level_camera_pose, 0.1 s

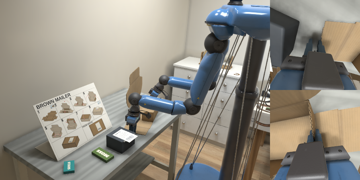R 125 770 1638, -44 89 12, 29 1 96, 7. L 7 777 1232, -4 100 0, 36 1 93, 20. Base. Camera 1590, 1 38 93, 100 -3 0
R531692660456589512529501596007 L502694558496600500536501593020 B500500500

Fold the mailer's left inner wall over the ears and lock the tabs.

R531695659455588514530500595000 L502694559481598507537500593022
